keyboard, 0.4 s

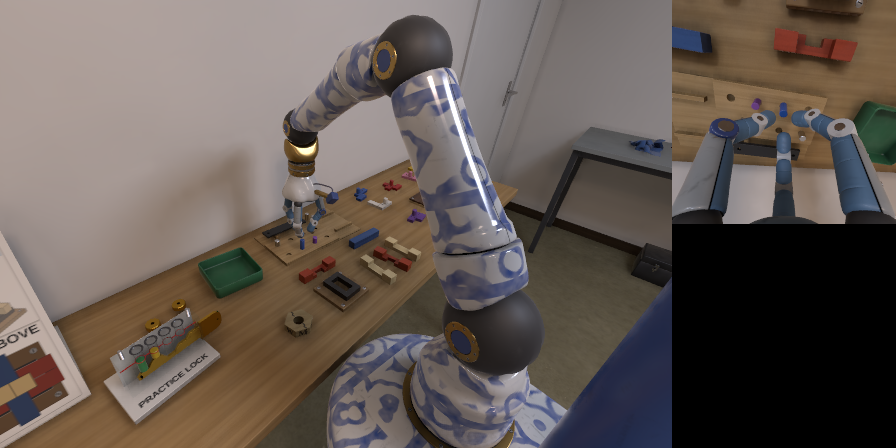R -60 457 690, 1 100 -1, -92 0 -38, 22, tips 0 -20 147, 16 9 146, -17 9 147. Base. Camera 529, 3 54 84, 100 -5 0

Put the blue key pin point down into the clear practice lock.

> f19 w1 x1
